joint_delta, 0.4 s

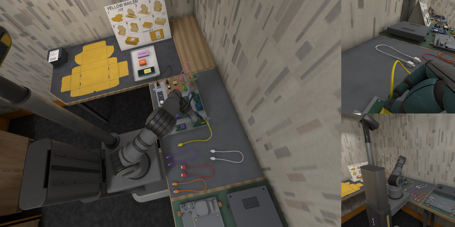R joints -13 48 38 106 98 -83 17, 458 161 49, 59 -6 -81, -1 -100 7, 0, tips 16 34 103, 15 46 105, 5 38 53. Torso joints 531. Base. Camera 312 -133 903, -2 41 -91, 97 -22 -12

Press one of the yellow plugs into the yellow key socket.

R502477509523513497506529t497476501i497521500m500499506
